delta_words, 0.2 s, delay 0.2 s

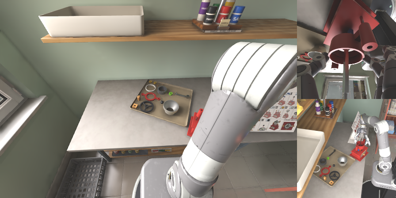R 375 485 329, -51 86 -5, 8 -1 -100, 88, tips 0 -57 176, 30 100 175, 0 53 178, -30 100 175. Base. Camera 1503, 0 73 68, 100 0 0

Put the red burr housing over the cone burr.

R down 35 tipaway 0 close 15t500526497i500500500m500460491r500500500 B500500500
